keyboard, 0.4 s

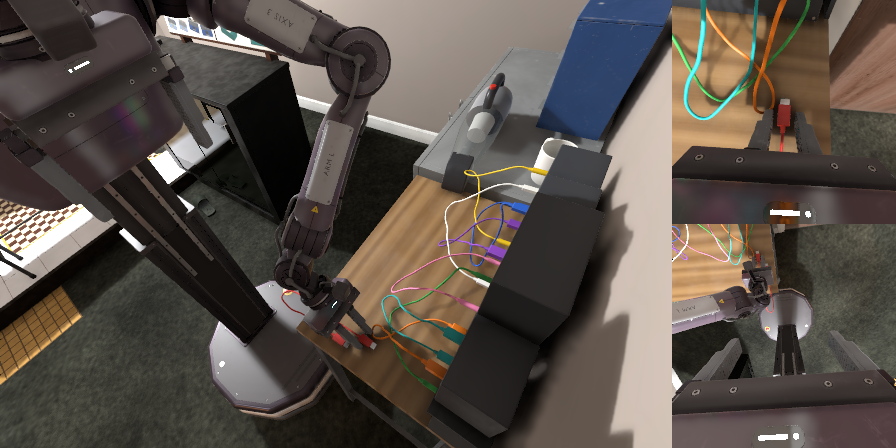R -215 182 242, 0 100 0, -62 0 -78, 110. L -52 660 231, 52 77 -38, -60 0 -80, 27. Base. Camera 676, -12 77 63, 99 16 0

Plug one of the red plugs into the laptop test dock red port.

L> a1 f1 x19
